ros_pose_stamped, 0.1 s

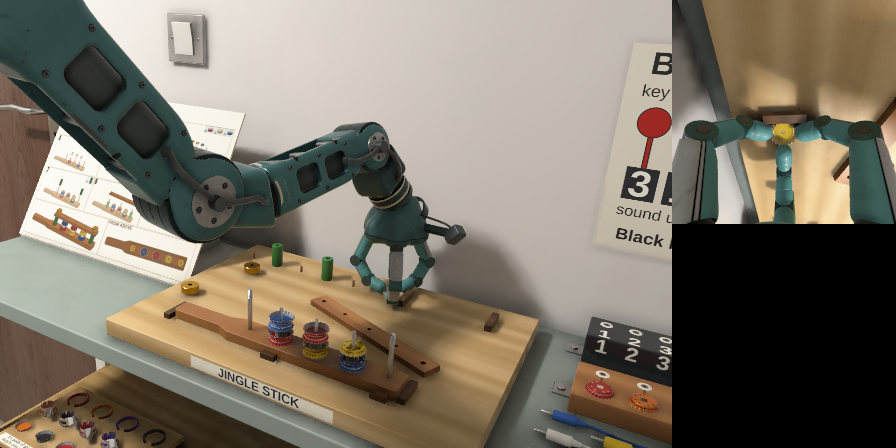R 608 -144 28, 0 0 -100, -86 52 0, 25, tips 0 -24 136, 20 11 136, -13 8 136. Base. Camera -133 -460 414, 82 46 -33, 50 -86 5
pose: {position: {x: 0.6075, y: -0.1440, z: 0.0275}, orientation: {x: -0.491, y: 0.871, z: -0.001, w: 0.002}}
gripper: {position: 0.0249}
thumb: {thumb_x: 0.0000, thumb_y: -0.0240, thumb_z: 0.1361}
index: {index_x: 0.0198, index_y: 0.0114, index_z: 0.1362}
middle: {middle_x: -0.0134, middle_y: 0.0077, middle_z: 0.1360}
base: {forward: 0.0000, left: 0.0000, turn_left: 0.000}

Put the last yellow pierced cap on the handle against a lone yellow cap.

pose: {position: {x: 0.6061, y: -0.1447, z: 0.0304}, orientation: {x: -0.491, y: 0.871, z: 0.000, w: 0.001}}
gripper: {position: 0.0100}
thumb: {thumb_x: 0.0000, thumb_y: -0.0205, thumb_z: 0.1346}
index: {index_x: 0.0153, index_y: 0.0084, index_z: 0.1337}
middle: {middle_x: -0.0104, middle_y: 0.0057, middle_z: 0.1339}
